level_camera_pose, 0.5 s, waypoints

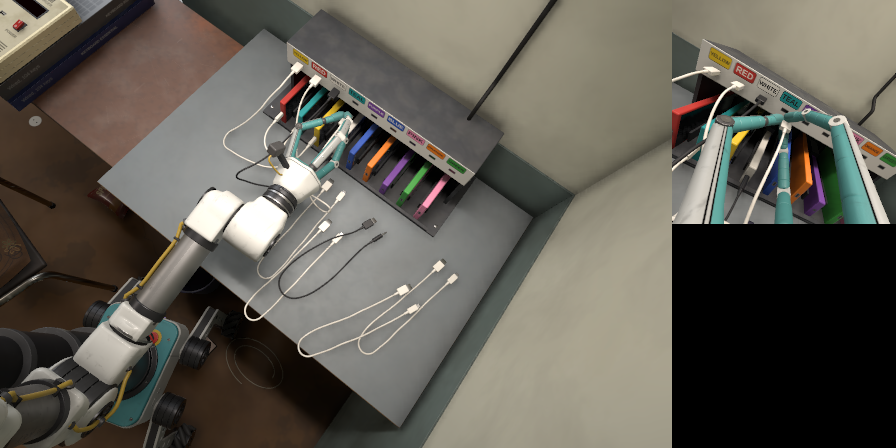R 75 696 443, 54 7 84, 84 0 -54, 2, tips 0 -7 196, 7 2 196, -8 4 197. Base. Camera 841, 8 95 31, 100 -8 0
R519674361554507584584500446002t500500500i500500500m500500500 B500500500

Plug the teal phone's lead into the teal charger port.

R520673363553507584585500447019t500514495i473493488m529487485 B500499500
